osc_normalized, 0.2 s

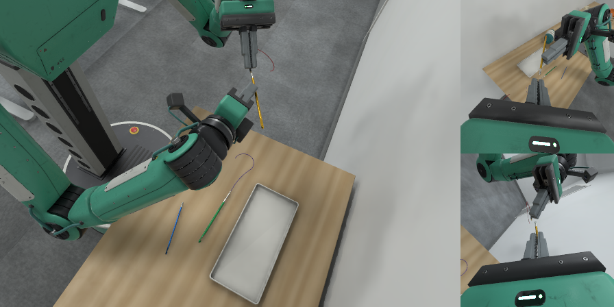R 546 23 311, 6 99 -13, 25 11 96, 4. L 514 98 311, 46 -64 -62, -81 -59 0, 3. Camera 655 -363 754, -16 47 -87, 90 44 7

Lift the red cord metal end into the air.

[0.023, 0.058, 0.029, 0.043, -0.144, 0.048, 1.00, 0.036, 0.065, 0.068, 0.000, 0.000, 0.000, 1.00]
